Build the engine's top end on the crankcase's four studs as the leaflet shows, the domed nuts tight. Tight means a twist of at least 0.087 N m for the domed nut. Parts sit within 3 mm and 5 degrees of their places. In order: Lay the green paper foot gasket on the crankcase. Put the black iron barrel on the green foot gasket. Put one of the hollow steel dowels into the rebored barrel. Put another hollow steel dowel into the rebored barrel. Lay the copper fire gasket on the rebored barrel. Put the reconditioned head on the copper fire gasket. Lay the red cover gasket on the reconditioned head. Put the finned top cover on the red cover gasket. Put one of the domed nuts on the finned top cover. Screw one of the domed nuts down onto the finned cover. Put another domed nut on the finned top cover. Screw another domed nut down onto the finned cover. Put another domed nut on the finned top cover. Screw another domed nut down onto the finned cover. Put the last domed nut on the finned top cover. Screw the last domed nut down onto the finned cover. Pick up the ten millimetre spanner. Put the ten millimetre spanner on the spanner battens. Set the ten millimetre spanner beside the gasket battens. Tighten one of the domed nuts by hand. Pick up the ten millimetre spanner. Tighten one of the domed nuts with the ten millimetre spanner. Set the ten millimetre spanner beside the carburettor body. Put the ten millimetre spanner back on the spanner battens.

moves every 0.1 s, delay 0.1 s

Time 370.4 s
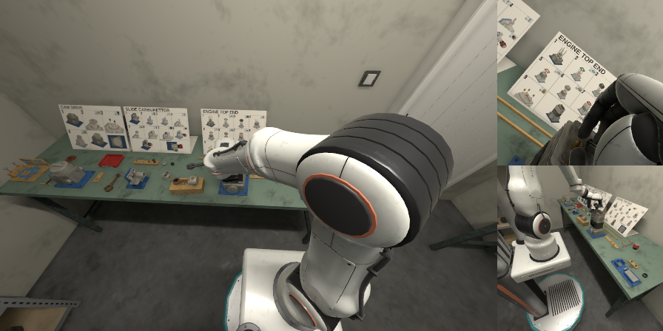C550 R470649387499595530496470595005t524548655i525586656m509562606r486557594l470555585e528533275 E503549

R502499499
hold
hold
R501501499t500503500i500497500
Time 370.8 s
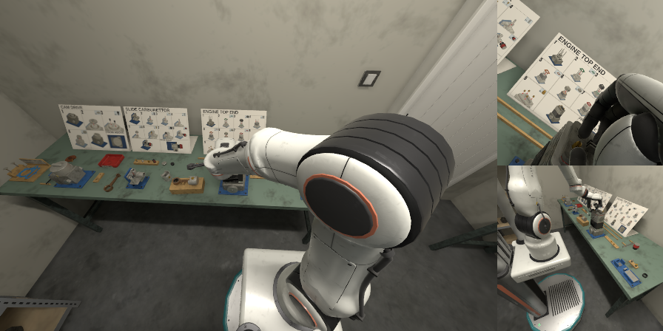C550 R470649387499595530496470595005t524548655i525586656m509562606r486557594l470555585e529533275 E503549

R501502499t500505500i500495500
R501501499500501500500
R501501500t500504500i500495500
Rt500503500i501495500
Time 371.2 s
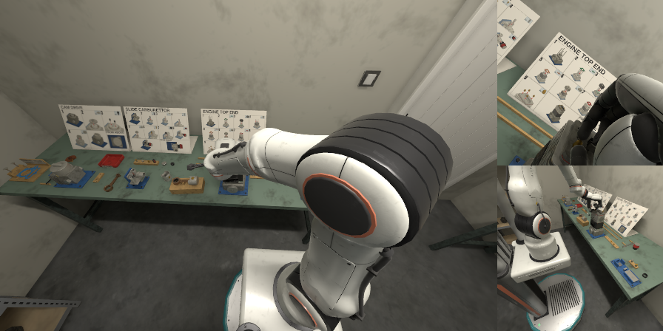C550 R470649387499595530497470595000t524552654i526582657m509561606r486557594l470555585e528533275 E503549

R501500500500503500500t500503500i501495500
R500500500500515500500t500498500i500494500
R500500500500528500500t500502499i500498499m500500499r500500499
R499500500500536499500t501506497i501495497m500500496r500500496l500501497
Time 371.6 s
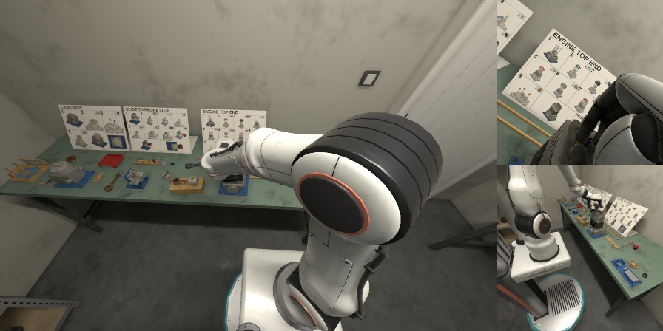C550 R470649387501595530506470595000t524552655i526577657m509562606r486557594l470555585e526533276 E503549

R498500499500539499500t502511495i502493494m500499495l501500496
R498500499500540499500t503512495i502492495m500500495r500500496
R498500500500540499500t503513494i502491494m500500495r500500496l501501496
R498500501500541499500m500500495r500500496l501501496
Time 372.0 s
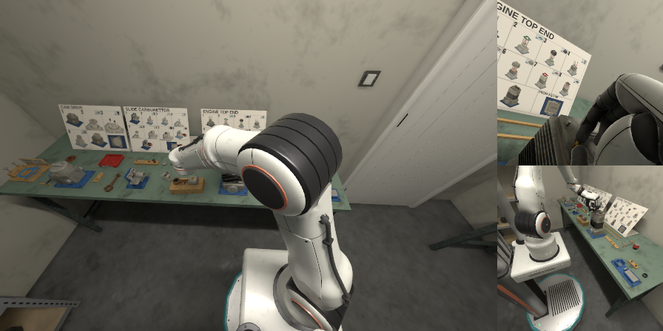C550 R471649386517595525556470577000t523551655i527576657m509561601r486557590l471555581e510540286 E503549

R498500501499540500500i501490494m500500496r500501496
R498500502499539501500m500500496r500501496l500500497
R499500502499539504500m500500496r500501496l500500497
R500501502499541511500
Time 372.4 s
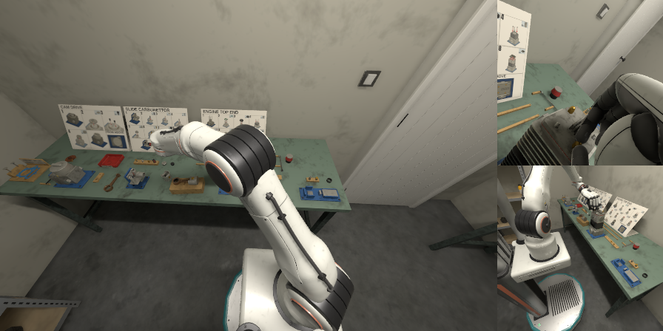C550 R470649385527596510590471532000t522552655i526577657m509562596r486558585l471557577e495555301 E503549

R502502501500545517500t504512495m500501496r499501496l500501497
R502503501503548517500
R501503501504549514500
R500502500505549511500t505511495i502490495m500501498r500502499l500502499
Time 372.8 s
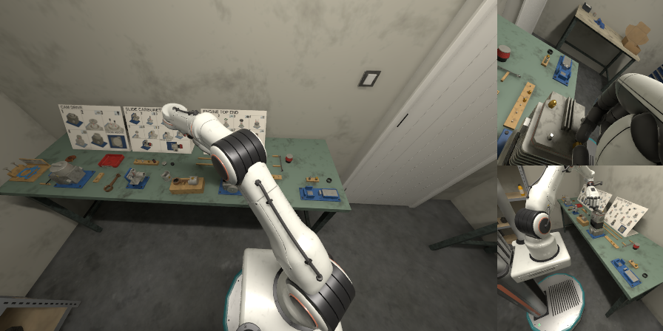C550 R469649385509600499594491468000t521553655i526577656m509563591r486559581l470558573e496567315 E503549

R499502500506547509500
R500501500508539508500
R500501500509532507500
R500500500510530506500
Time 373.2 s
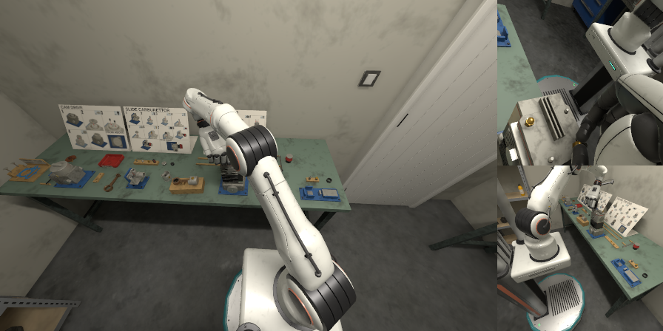C550 R468649385497600508553508416000t523553655i526578656m509564589r486560580l469559573e503567320 E503549

R500500501508533504500
R500500501506532503500
R501500501503519503500
hold
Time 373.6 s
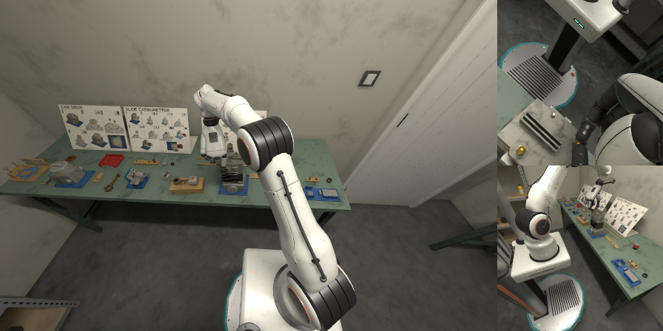C550 R468649386500598521509520403000t524553655i526578656m509564589r486560580l469559573e509560317 E503549

hold
R502498501t503510496i502491496r499501499
R502495501t501504498i501496498r500501500
R502493501501499500500t500499500i500500499r500499500
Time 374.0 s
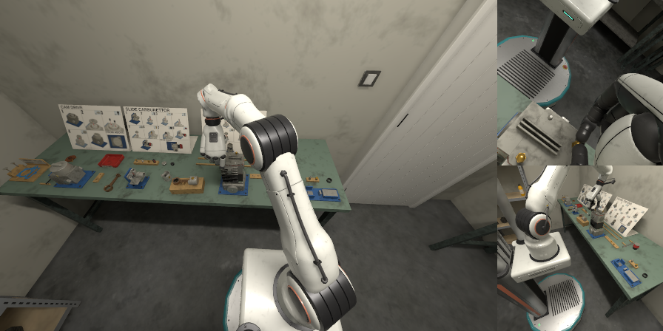C550 R468649386499598521504521402000t524553655i526578657m509564589r486560580l469559572e511559316 E503549

R502492500500496500500t500498500i500500499r500499500
R502493500497482500500t500496500i500501499
R502497500494468499500t500496500i500503500m500500501r500500501l500500501
R501499499491463497500t500495500i499506500m500499507r500499506l501497504
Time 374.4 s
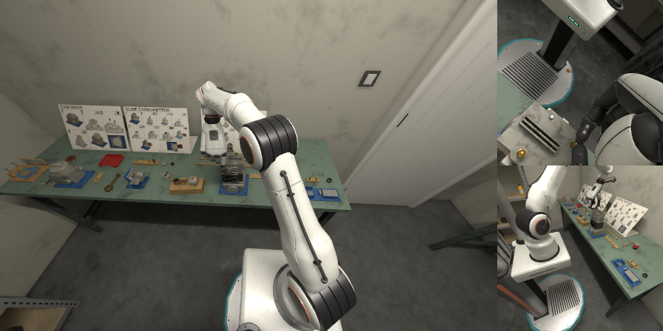C550 R468647386497598519515520403000t524552655i527579656m509564589r486560580l469560572e510559317 E503549

R501500499491465494500t500497500m500499508r500499505l500498504
R501501500491466493500i499504500m500500508r500498510l501497507
R501502499492460491500m499500509l500499504
R501502499493452490500m499500503r500499507
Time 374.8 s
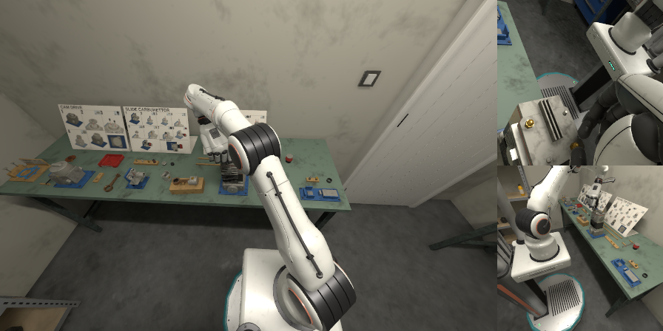C550 R468647386496600504564506423004t524548654i526585656m509563597r486558586l469557577e502567319 E503549

R500500498495448487500m500500503l501500502
R501497498497447483500m500500503r500500502l501500502
R500497497499449483500m500499505l501500502
R500497497502452485500m500500503l500500503
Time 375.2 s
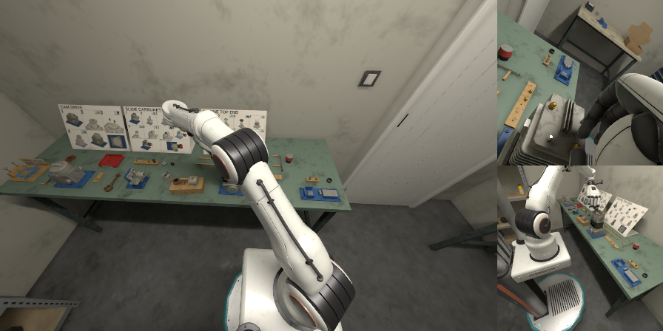C550 R470647385514599498598486487005t524548654i525586656m509562602r486557593l470556581e495564311 E503549

R502497498504454489500m500500502
R502497498503458494500
R502498498502460498500
R502498498501461501500
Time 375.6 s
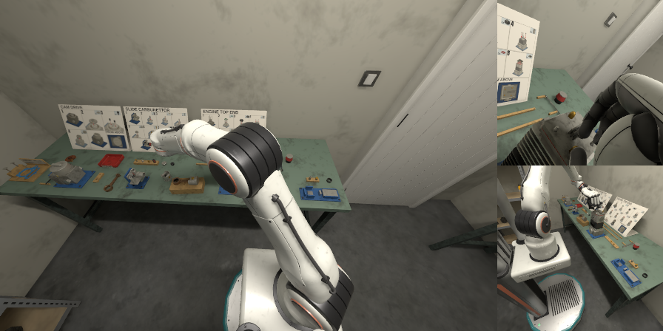C550 R471647386526595515581470551005t524548654i525586657m509562605r486557594l469556584e500549295 E503549

R503499498500461501500
R503498499501460501500
R502501499501461502500
R502504499500463502500
